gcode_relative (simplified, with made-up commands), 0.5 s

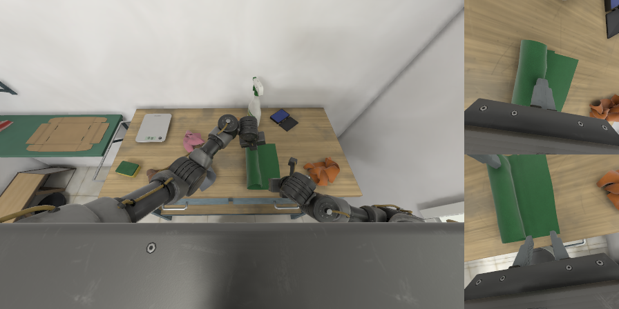R 354 -192 949, 42 0 -91, 1 -100 0, 34. L 553 -117 923, 21 -26 -94, 1 -96 27, 0. Base. Head 0 59. Camera 118 0 1575, 52 0 -86, 0 -100 0

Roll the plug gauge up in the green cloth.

T2 G91 G1 X-0.6 Y12.0 Z-0.2
